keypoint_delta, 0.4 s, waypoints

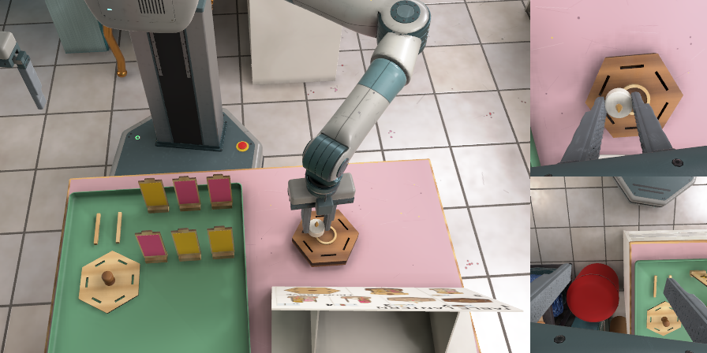R -530 906 795, 0 100 0, 99 0 -11, 128. L 104 1154 637, 0 100 1, 99 0 13, 36. Base. Camera 2055, -1 83 55, 100 1 0

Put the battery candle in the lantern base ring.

R500500500499500500499500500 L523507497494500500506501500 B500500500
